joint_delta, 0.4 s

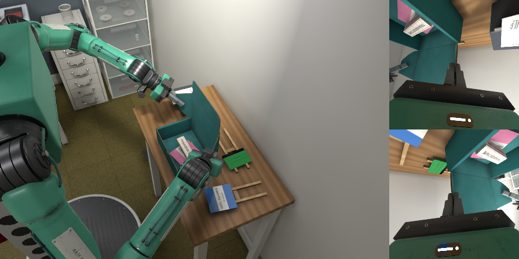R joints 12 30 -20 115 48 -59 -15, 591 -155 165, 58 58 -57, -70 71 0, 2. L joints 35 50 -60 119 28 -41 32, 571 132 161, 64 -51 -57, 63 78 1, 2. Torso joints 738. Base. Camera 293 -730 1065, 24 60 -76, 94 -35 1

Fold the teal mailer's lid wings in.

R448398505556235451670498 L420398555535285301661498 B500500500
